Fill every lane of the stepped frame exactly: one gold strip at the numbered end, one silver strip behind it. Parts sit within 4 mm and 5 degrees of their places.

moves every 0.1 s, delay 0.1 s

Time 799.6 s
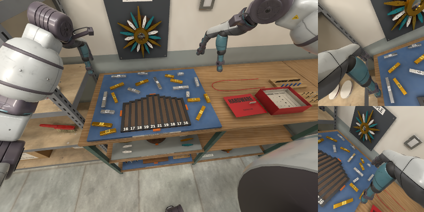C551 R558570379499600501464499593119t521486652i530630654m506630655e665536294 L413588395500600500536500407119t521513652i530370654m506370654e381591280 E479551

hold
Li499500500m500502500
Li497500500m500524498
Li494500500m500554482
Li493500499m502566454
Lm503546449
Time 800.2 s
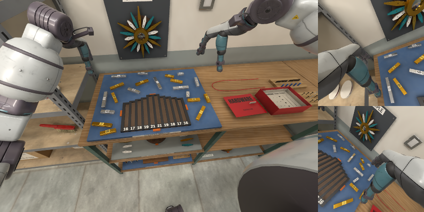C551 R558570379499600501464499593119t521486652i530630654m506630655e665536294 L413588395500600500536500407108t521514652i527370653m506399650e381591280 E479551

Lm502519464
hold
Lm500502492
Li499501500m500501495
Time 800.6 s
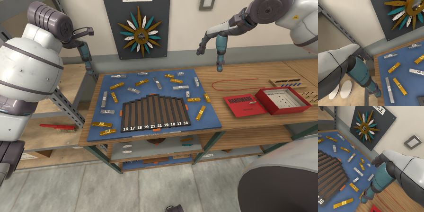C551 R558570379499600501464499593119t521486652i530630654m506630655e665536294 L413588395500600500536500407084t521514652i522374654m508445598e381591280 E479551

L500499500t500497501i499504501
L500498500t500493501i500506500
L500497500t500490501i500507499
Lt500490500i500508499
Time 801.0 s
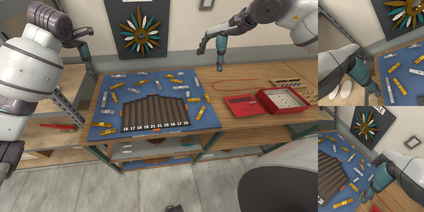C551 R558570379500600501464499593119t521486652i530630654m506630655e665536294 L413587395500600500536500407077t522510653i521380656m508446593e381591280 E479551

Lt500490500i500508499
Lt500490500i500509500
Lt500489500i500510495
Lt500490499i501510490
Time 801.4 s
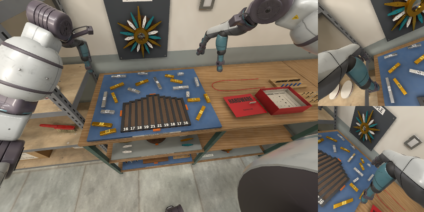C551 R558570379499600501464499593119t521486652i530630654m506630655e665536294 L413587395500600500536500407058t522497653i521392654m508446593e381591280 E479551

Lt500490493i502510485 B500499500
Lt502489485i503509486 B500497499
Lt502490482i502509491 B501493497
Lt502493487i502509496 B501489496
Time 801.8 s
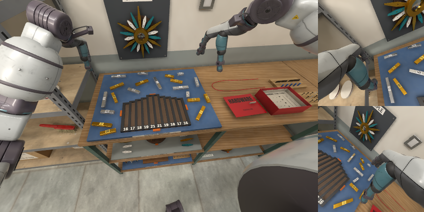C551 R558570379500600501464499593119t521486652i530630654m506630655e665536294 L413587395500600500536500407035t523482646i524407639m508446593e381591280 E479551

Lt500493494i501510499 B502486495
Lt500492498i501505500 B502483494
Lt500491500i501505501 B502479492
B502476491
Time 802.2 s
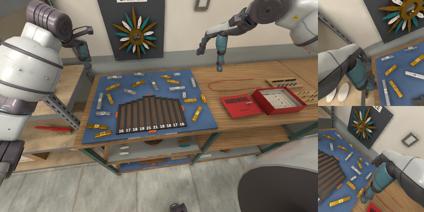C551 R558570379500600501464499593119t521486652i530630654m506630655e665536294 L413587395500600500536500407020t524472633i526418635m508446593e381591280 E479551

Lt500493500i500503500 B502474490
Lt500500499i500504498m500500499 B503471489
Lt500503500i500501500 B503468488
Lt500501500 B503466487
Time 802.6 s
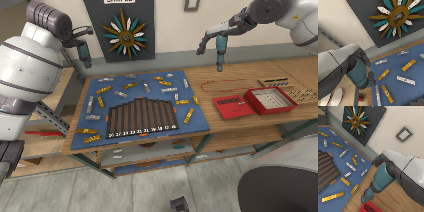C551 R558570379500600501464499593119t521486652i530630654m506630655e665536294 L413587395500600500536500407010t524464633i526421635m508446593e381591280 E479551

Lt500497500 B503465486
Lt500499499i500501499 B503463486
Lt501494498i501506497m500500498 B504461485
Lt500498500i500499500m500499500 B504459485
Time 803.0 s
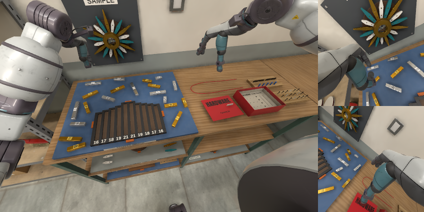C551 R558570379500600501464499593119t521486652i530630654m506630655e665536294 L413587395500600500536500407010t524465633i526422635m508446592e381590280 E479551

B504458484
B503458484
Lm500500501 B504457484
B504457484
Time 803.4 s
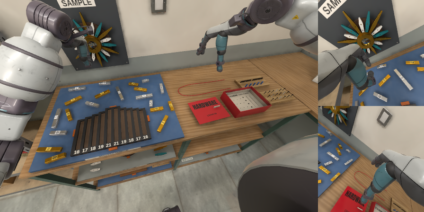C551 R558570379499600501464499593119t521486652i530630654m506630655e665536294 L413587395500600500536500407009t524462633i526421635m508445592e381590280 E479551

B504457484
B503458484
B504459484
B504460485
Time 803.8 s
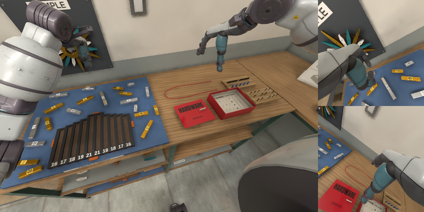C551 R558570379499600501464499593119t521486652i530630654m506630655e665536294 L413587395500600500536500407009t524462633i526421635m508445593e381590280 E479551

B504461485
B503462486
B503464486
B503466487
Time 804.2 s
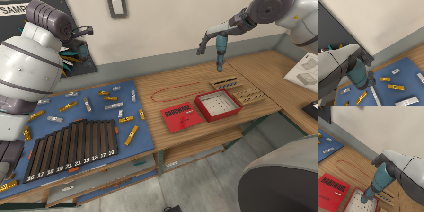C551 R558570379499600501464499593119t521486652i530630654m506630655e665536294 L413587395500600500536500407009t524462633i526421635m508445593e381590280 E479551

B503469488
B503471490
B502474491
B502476491
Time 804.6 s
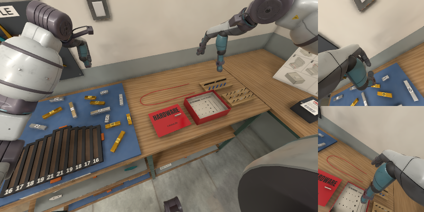C551 R558570379499600501464499593119t521486652i530630654m506630655e664536294 L413587395500600500536500407009t524462633i526421635m508445593e381590280 E479551

B502480492
B502483493
B501486495
B501489496
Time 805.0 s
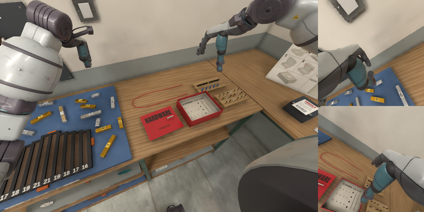C551 R558570379499600501464499593119t521486652i530630654m506630655e664536294 L413587395500600500536500407009t524462633i526421635m508445593e380590280 E479551

B501493497
hold
hold
hold
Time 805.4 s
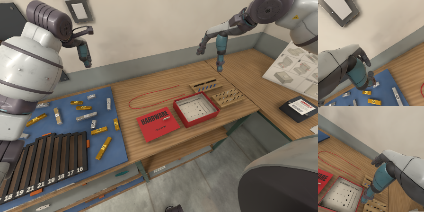C551 R558570379499600501464499593119t521486652i530630654m506630655e664536294 L413587395500600500536500407009t524462633i526421635m508445593e380590280 E479551

E504500
E521498
E550494
E586490
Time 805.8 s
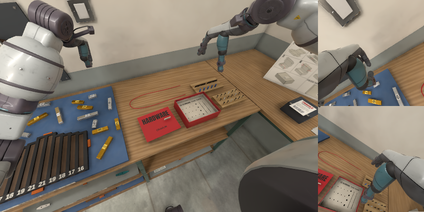C551 R560570378500600501465499594119t521486652i530630654m506630655e666536292 L416587396500600500534500406009t524462633i526421635m508445593e382591282 E480551

E618486
E640483
E649482
E643483
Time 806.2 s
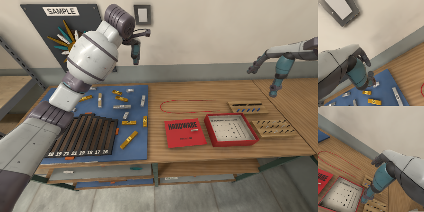C548 R611571343500600501505499600119t521486652i530630654m506630655e674536222 L485588416500600500495500400009t524462633i526421635m508445593e409591324 E503549

E624486
E592489
hold
hold
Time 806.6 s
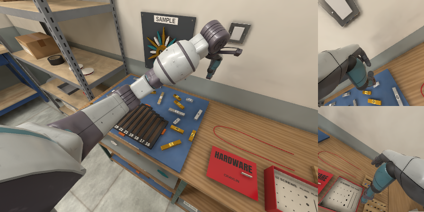C545 R651571271500600501555499583119t521486652i530630654m506630655e643537135 L581589398500600500444500417009t524462633i526421635m508445593e468592359 E534545

hold
hold
hold
hold
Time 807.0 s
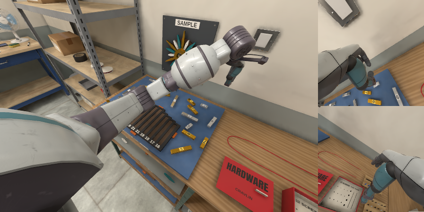C544 R654572257500600501562499578119t521486652i530630654m506630655e634538123 L595589390500600500437500422009t524462633i526421635m508445593e480592361 E539544

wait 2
L500500499500501501500
L500501496501504502500
L500503492502509503500e495495504
L499505488502513505500e492493506
L498506485502517506500e490490507
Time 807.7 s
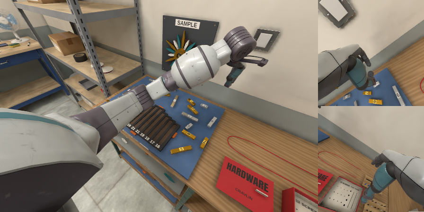C544 R654572257500600501562499578119t521486652i530630654m506630655e634537123 L595590388497600502431499428009t524462633i526421635m508445593e479592362 E539544

L497508481503521507500e489488508
L495511478503524509500e486486509
L492515476503527510500e484485510
L489516474503530511500e482482511
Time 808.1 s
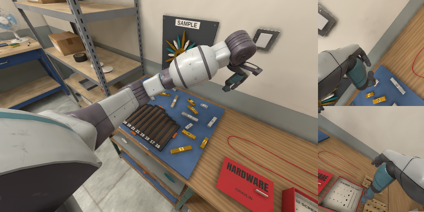C544 R654572257500600501562499578119t521486652i530630654m506630655e634538123 L593594381487599509413493451009t524462633i526421635m508445593e474587365 E539544

L484520472502533511500e479481511
L480522471501535511500e477480511
L475525471499536512500e475479510
L471528471498537511500e474478510
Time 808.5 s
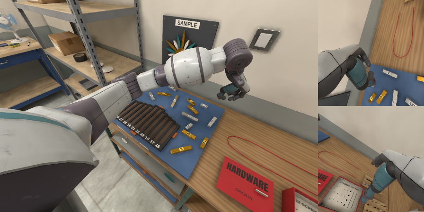C544 R654572257500600501562499578119t521486652i530630654m506630655e634538123 L586601370479595522402480493009t524462633i526421635m508445593e466580369 E539544

L467529471496537510500e472477509
L463530471494536509500e471478508
L460528471492535508500e471477507
L458528471490533507500e470478505
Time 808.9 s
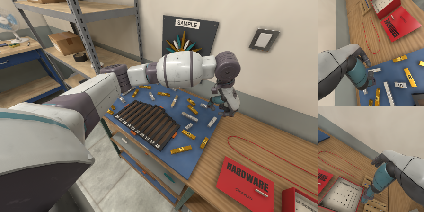C544 R654572257500600501562499578119t521486652i530630654m506630655e634538122 L573613359479593529415467542009t524462633i526421635m508445593e455571373 E539544

L457526471488531505500e469479504
L457523472487528503500e469479502
L456522472486526501500e469481501
L458518473485523499500e470482500
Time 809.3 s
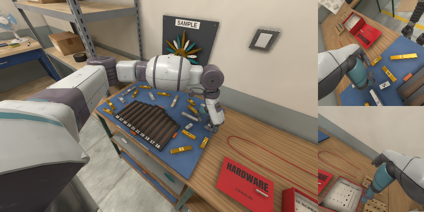C544 R654572257500600501562499578119t521486652i530630654m506630655e634538123 L556624347485596524442472577009t524462633i526421635m508445593e443562374 E539544

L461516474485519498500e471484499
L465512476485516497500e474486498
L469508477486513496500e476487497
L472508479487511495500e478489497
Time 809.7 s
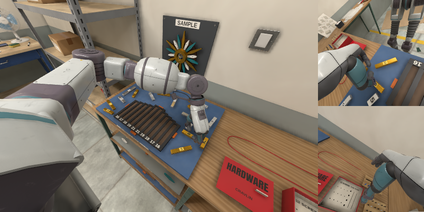C544 R654572257500600501562499578119t521486652i530630654m506630655e634538123 L541629336493599508464490593009t524462633i526421635m508445593e432556374 E539544

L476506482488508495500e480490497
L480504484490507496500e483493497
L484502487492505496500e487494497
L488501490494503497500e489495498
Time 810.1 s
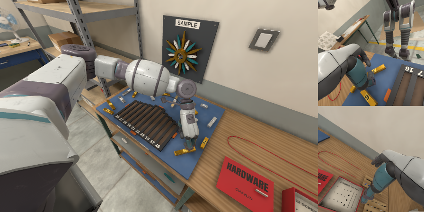C544 R654572257500600501562499578119t521486652i530630654m506630655e634538123 L532631329500600494475506597009t524462633i526421635m508445593e424552373 E539544

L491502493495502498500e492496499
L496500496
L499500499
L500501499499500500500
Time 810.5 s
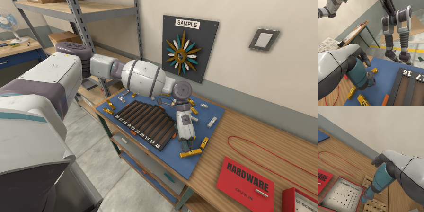C544 R654571257501600501562499578119t521486652i530630654m506630655e634538122 L529631326503599489477511597009t524462633i526421635m508445593e420550372 E539544

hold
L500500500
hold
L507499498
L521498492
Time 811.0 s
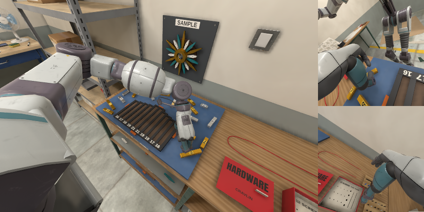C544 R654571257500600501562499578119t521486652i530630654m506630655e634538122 L529631325503599488477512597009t524462633i526421635m508445593e420550372 E539544

L530500489500499500500
L529506489e529503506
L519508493501499500500
L508505497
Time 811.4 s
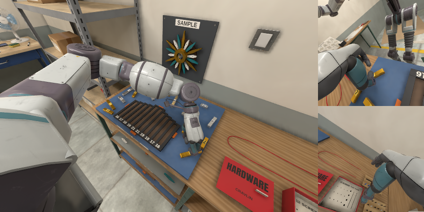C544 R654572257500600501562499578119t521486652i530630654m506630655e634537123 L538632322502599488476512596009t524462633i526421635m508445593e429552374 E539544

hold
hold
hold
hold
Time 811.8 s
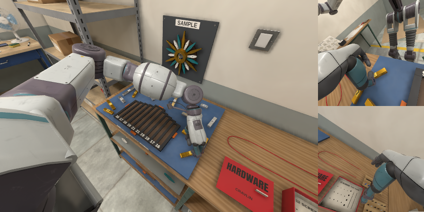C544 R654572257501600501562499578119t521486652i530630654m506630655e634538123 L541633321503599489476511596009t524462633i526421635m508445593e432552375 E539544

hold
hold
L502507500
L503514500500499500500
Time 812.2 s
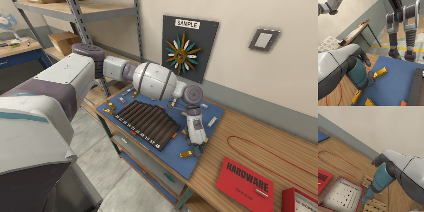C544 R654572257500600501562499578119t521486652i530630654m506630655e634538123 L540633321503599489476511596009t524462633i526421635m508445593e432552375 E539544

L503518499
L502517500
L501516500
L500515500
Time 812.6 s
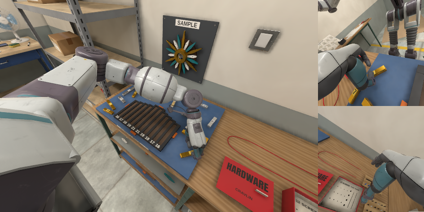C544 R654572257500600501562499578119t521486652i530630654m506630655e634538122 L541639321503599489475512596009t524462633i526421635m508445593e434555374 E539544

L499514500e502504500
L499512500t500498500i500502500e502503500
L500507500t500495500i500505500e501502500
L501504500e500501500
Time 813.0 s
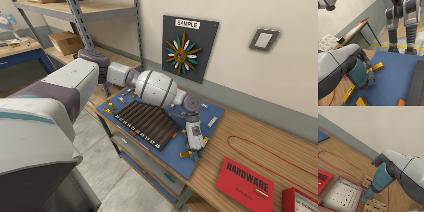C544 R654572257500600501562499578119t521486652i530630654m506630655e634538123 L541645321503599489475512596008t524462633i526421635m508445593e435557374 E539544

Li501505500
Lt500501499i500501499
Lt500499498i500503498m500500498
Lt501496498i501505497m500501496
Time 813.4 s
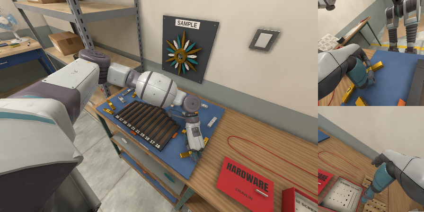C544 R654572257500600501562499578119t521486652i530630654m506630655e634538123 L542646321503599489475511596004t524460633i527425636m508445593e435558374 E539544

hold
Lt501495499i501506498m500500496
L500499500m500500496
L499492501500499500500t500495498m500500496
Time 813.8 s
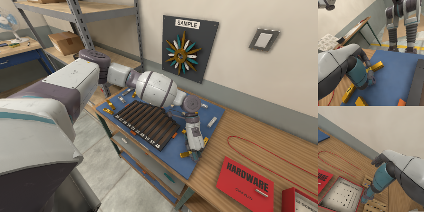C544 R654572257500600501562499578119t521486652i530630654m506630655e634538123 L542646321503599489475511596004t524460633i527425635m508446589e435558374 E539544

L497483502500497500500m500500496
L491476506500492500500
L484476511499487500500m501500496
L475480517499484500500e452485490
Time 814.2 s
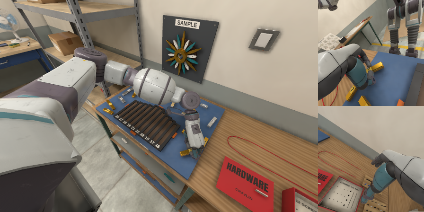C544 R654572257500600501562499578119t521486652i530630654m506630655e634538122 L540640322503599489471511595004t524460633i527425635m508446584e430555374 E539544

L469485521500483499500m500499497e446485486
L467491524500482500500e444489482
L467498524500482500500e447493480
L468499524500482500500e450492478
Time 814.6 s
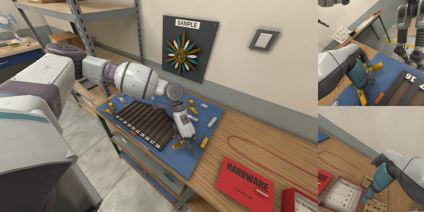C544 R654572257500600501562499578119t521486652i530630654m506630655e634538123 L529634330506599490449512585005t524460633i527425635m509445580e410550369 E539544

L467502523500483500500e454493477
L470504522500483500500m500499499
L473511519500483500500
L481514514500485500500
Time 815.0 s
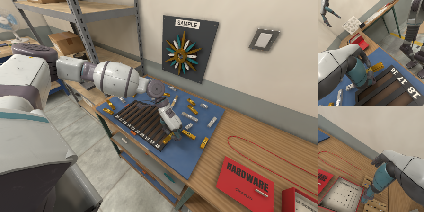C544 R654572257500600501562499578119t521486652i530630654m506630655e634538123 L517634340509599492430512571005t524460633i527425635m509445579e391547360 E539544

L488514508500489500500
L495509504
L499504501500498500500
hold
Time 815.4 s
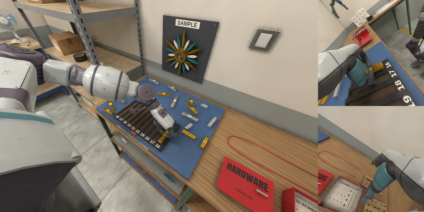C544 R654571257500600501562499578119t521486652i530630654m506630655e634538123 L511640344510599493420512558005t524460633i527425635m509444579e383547354 E539544

hold
hold
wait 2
L499502500500501500500
L499505499500502500500
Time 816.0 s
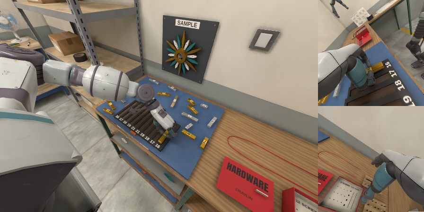C544 R654572257500600501562499578119t521486652i530630654m506630655e634538123 L511640344510599493420512558005t524460633i527425635m509444579e383547354 E539544

L499507499
L500507500
L500506501
L500506500
